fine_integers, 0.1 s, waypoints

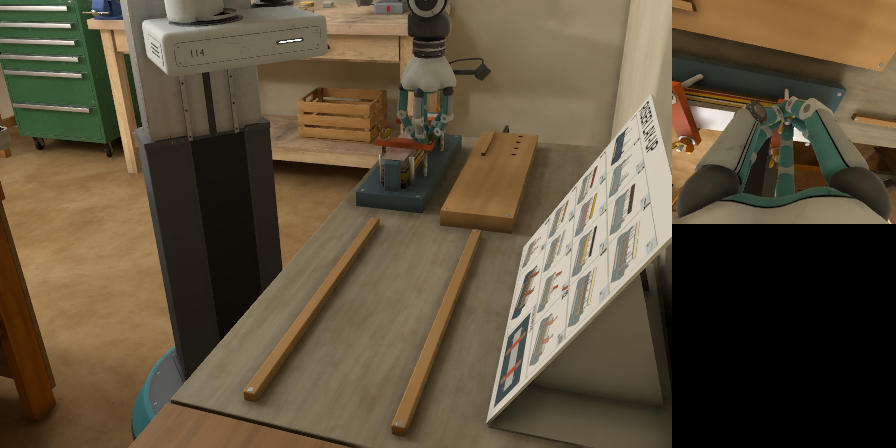R 355 330 86, -1 0 -100, 1 -100 0, 13, tips 0 -8 146, 8 -8 145, 10 15 147, -7 16 146, -10 -2 148. Camera 1382 -328 491, -82 37 -44, 43 90 -5
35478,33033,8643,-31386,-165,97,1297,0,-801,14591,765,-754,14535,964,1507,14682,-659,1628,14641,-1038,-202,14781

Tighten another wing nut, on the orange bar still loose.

35650,32965,8745,-30984,5024,103,0,100,496,13793,-748,310,13428,-724,253,13550,-276,-365,13547,1373,237,13181
